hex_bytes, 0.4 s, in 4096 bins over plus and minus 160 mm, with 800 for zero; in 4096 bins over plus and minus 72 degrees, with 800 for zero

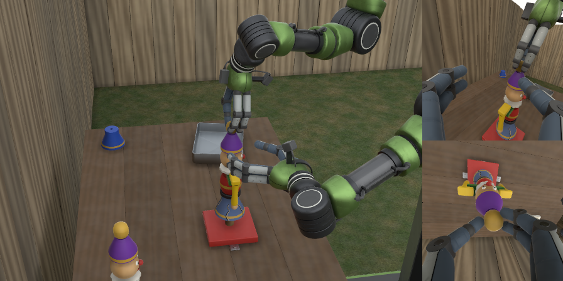R 52 663 1166, -11 98 -19, 36 -14 -92, 23, tips 0 -21 146, 12 19 147, -12 20 147. L 81 663 1031, -73 0 68, 68 0 73, 75, tips 0 47 146, 12 -45 147, -12 -45 147. Base. Camera 991, 0 52 85, 100 0 0

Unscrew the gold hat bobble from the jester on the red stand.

7F68027FE76987649FF9F80095A74E8006EE77F8006F577F7FE7FB7FE800800800669800800800800800800800800800800800800
